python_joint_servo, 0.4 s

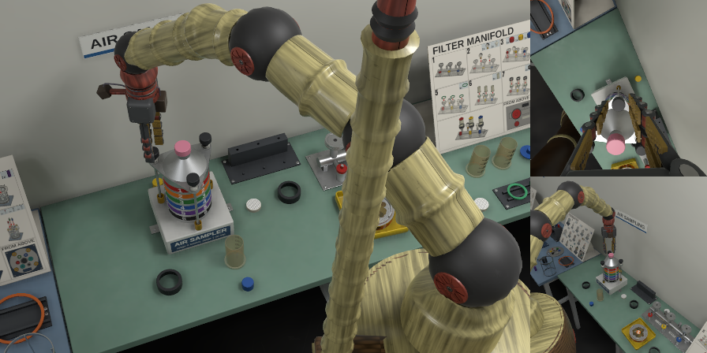R joints -46 55 17 58 0 50 139, 563 552 265, 0 1 -100, 100 -6 0, 42. Torso joints 464. Base. Camera -508 321 1500, 62 -1 -78, -2 -100 1
arm.servo_j([-0.800, 0.953, 0.291, 1.006, 0.009, 0.877, 2.426])
arm.gripper.move(0.042)
torso.move(0.464)
base.move(0.000, 0.000, 0.000)

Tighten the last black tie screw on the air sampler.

arm.servo_j([-0.801, 0.827, 0.303, 1.097, 0.001, 0.904, 2.306])
